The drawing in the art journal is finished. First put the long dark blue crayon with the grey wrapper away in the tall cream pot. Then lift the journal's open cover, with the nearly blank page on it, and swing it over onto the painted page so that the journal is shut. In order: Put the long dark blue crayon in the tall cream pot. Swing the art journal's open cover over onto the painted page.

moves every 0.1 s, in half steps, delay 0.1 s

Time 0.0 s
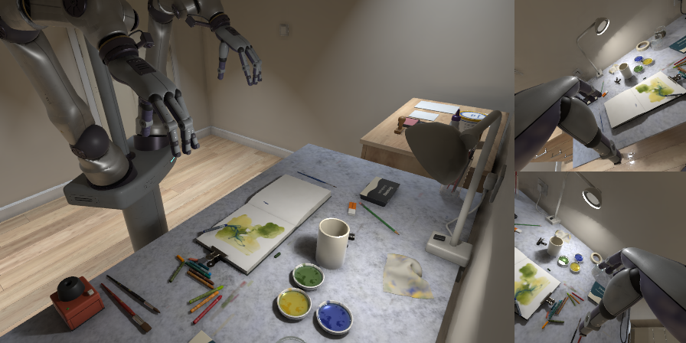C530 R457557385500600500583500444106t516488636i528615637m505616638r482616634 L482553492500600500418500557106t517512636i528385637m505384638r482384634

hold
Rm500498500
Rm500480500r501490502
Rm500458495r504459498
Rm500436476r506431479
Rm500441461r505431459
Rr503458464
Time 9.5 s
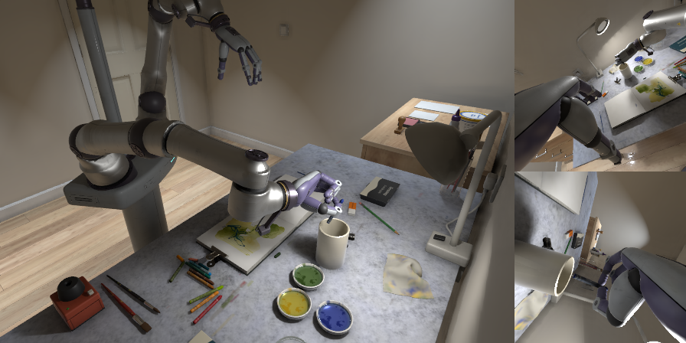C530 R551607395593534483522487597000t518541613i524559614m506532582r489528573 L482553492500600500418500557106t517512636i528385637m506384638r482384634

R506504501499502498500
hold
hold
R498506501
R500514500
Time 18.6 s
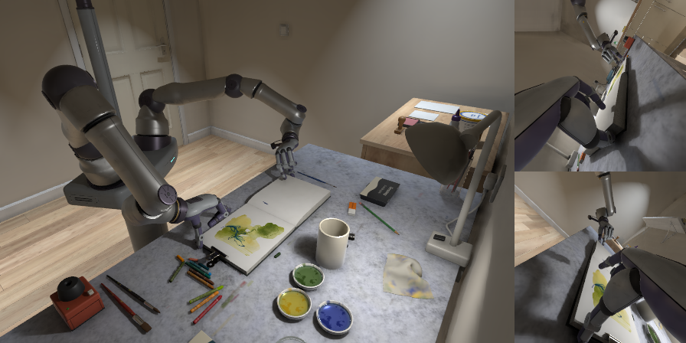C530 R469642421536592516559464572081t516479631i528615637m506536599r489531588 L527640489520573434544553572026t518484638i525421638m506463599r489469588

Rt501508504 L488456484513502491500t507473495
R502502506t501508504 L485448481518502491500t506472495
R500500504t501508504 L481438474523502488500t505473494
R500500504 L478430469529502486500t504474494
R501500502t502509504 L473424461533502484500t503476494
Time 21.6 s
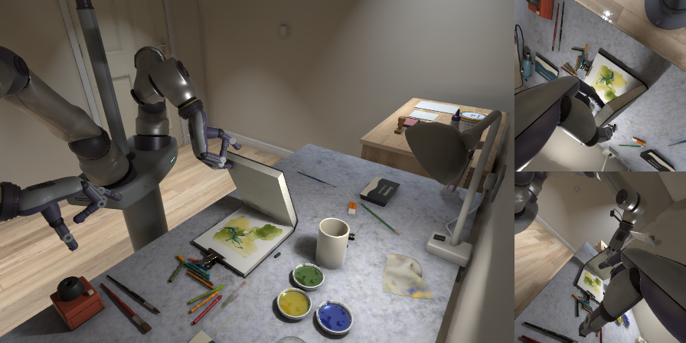C530 R413600376538590520556460573072t516487635i528615637m505536599r489531588 L482592434583551521531425559018t517476637i525420638m506463599r489469588

R490496492
hold
hold
R500500500
Lt500503500i500499500
L497504495t500508500i501493500
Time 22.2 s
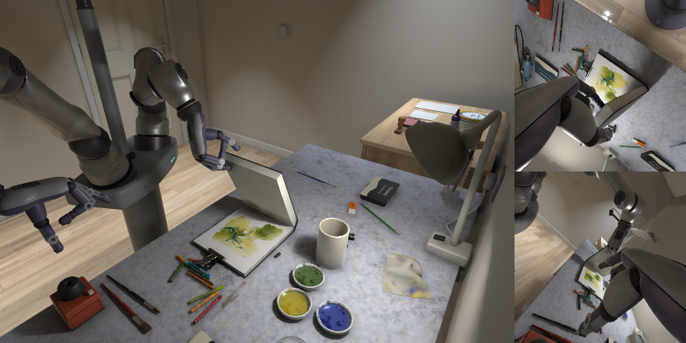C530 R410599373538591518558462572072t516487635i528615637m506536599r489531588 L481592433583551521531425559018t517477637i525421638m505463599r489469588

L491512489t500513500i502485500
L483518480498500501500t500517500i502479499
L478524473497500502500t500518500i503475498
L474536467497500502500t500516500i502477497
L472546463497502502500i502484498
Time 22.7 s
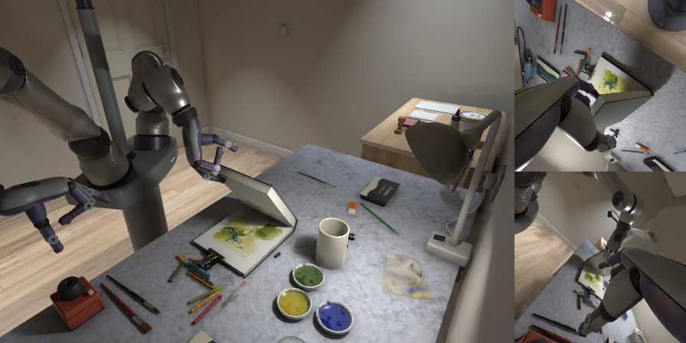C530 R410599373538591518558462572072t516487635i528615637m505536599r489531588 L477596429582553521532427560048t517495637i527397637m506463599r489469588

L471558462496502505500i501494499
L474562467496500505500i500501501
L479566471495500503500i499506502
L482566476495502503500i499509503
L486562483498502504500i499511503
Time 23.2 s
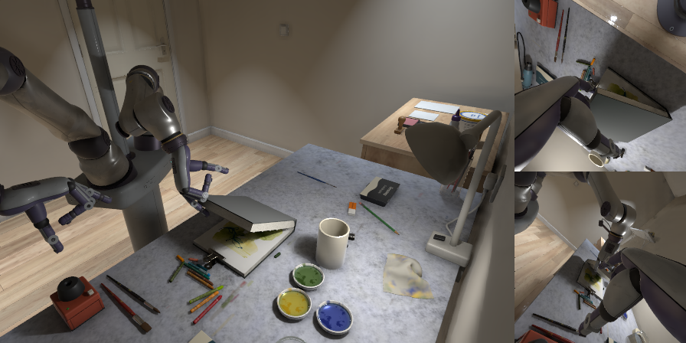C530 R410599373538591518558462572072t516487635i528615637m505536599r489531588 L470612420581556519534430562066t517505637i529380635m506463599r489469588

L491556487498500504500i499511503
L492548488498500504500i499510502
L496536493i499509501
L495528492498500501500i499508501
L495522492498500501500
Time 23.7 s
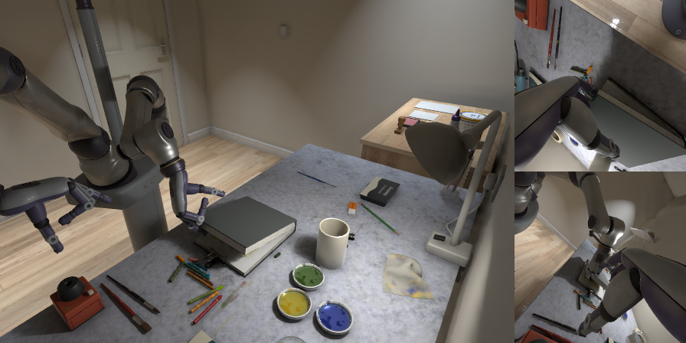C530 R410599373538591518558462572072t516487635i528615637m505536599r489531588 L467626416579558518536432563061t517505637i528392638m505463599r489469588

L492514488i500505501
L490508488
L488506489
L490502488497500499500i500503501
L488494484
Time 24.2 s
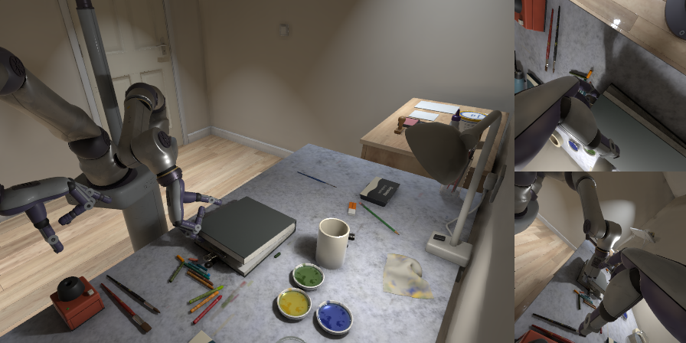C530 R410599373538591518558462572072t516487635i528615637m505536599r489531588 L465631413579559517537432564059t517505637i527395638m505463599r489469588

L486490485497500499500
L489494490499500498500i500499500
Li500497499
Li500496499
hold
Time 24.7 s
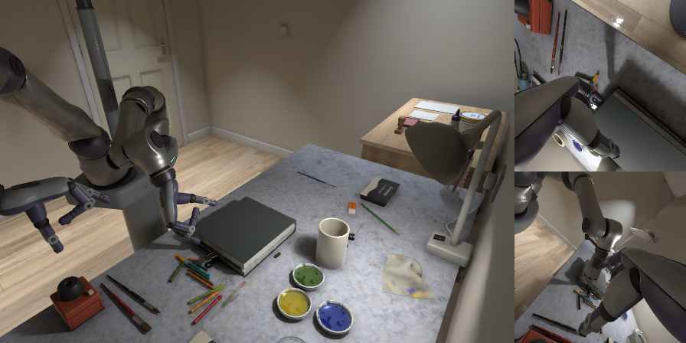C530 R410599373538591518558462572072t516487635i528615637m505536599r489531588 L462629410580558516536433565059t517505637i527396639m506463599r489469588

L499498498
L494486499500502500500
L488470500499504498500
L476442511501504497500
L467422523502506499500
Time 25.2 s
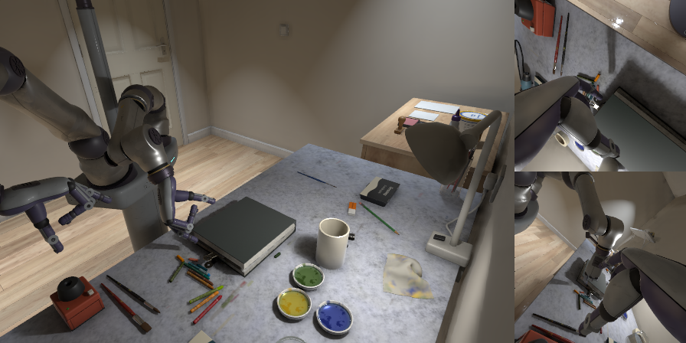C530 R410599373538591518558462572072t516487635i528615637m505536599r489531588 L461626410580558515536433564060t517505637i528393638m506463599r489469588

L464414540504508500500
L466418550507506500500
L471434554507504500500
L477446553507504500500
L484462539
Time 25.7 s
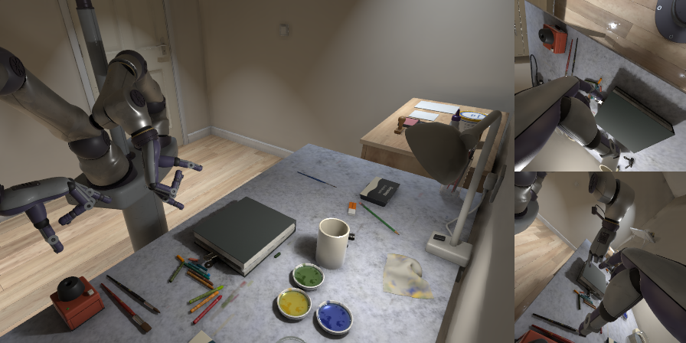C530 R410599373538591518558462572072t516487635i528615637m505536599r489531588 L452605421582556512539430559060t517505637i528393638m505463599r489469588

L492478524503500501500
L496492512503500501500
hold
hold
hold
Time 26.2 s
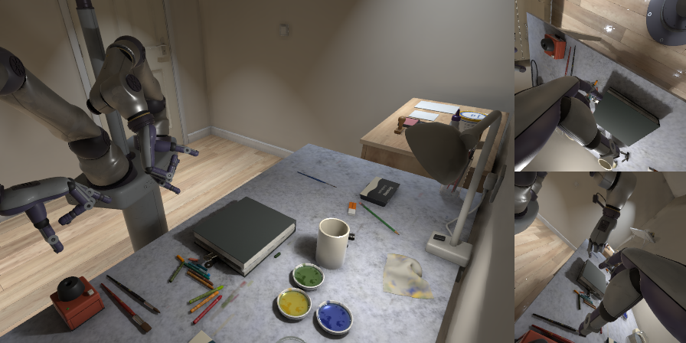C530 R410599373538591518558462572072t516487635i528615637m506536599r489531588 L449599427582556512540428557060t517505637i528393638m506463599r489469588

hold
hold
hold
hold
hold
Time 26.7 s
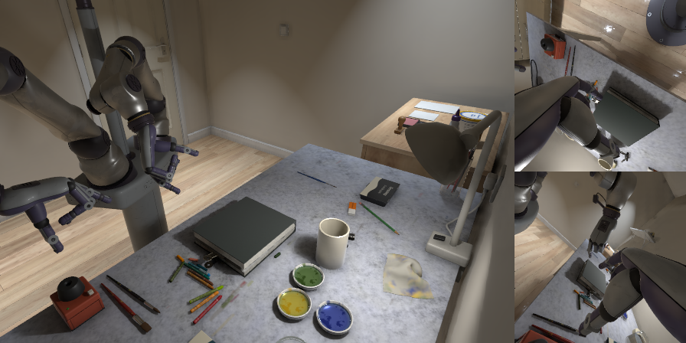C530 R410599373538591518558462572072t516487635i528615637m506536599r489531588 L450599427582556513540428557060t517505637i528393638m506463599r489469588

hold
hold
hold
hold
hold
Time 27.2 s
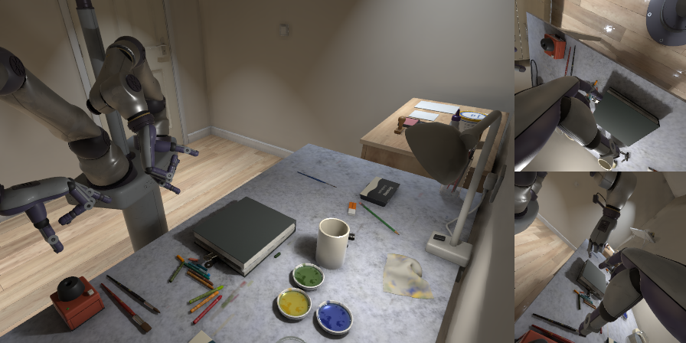C530 R410599373538591518558462572072t516487635i528615637m505536599r489531588 L450599427582556513540428557060t517505637i528393638m505463599r489469588

done
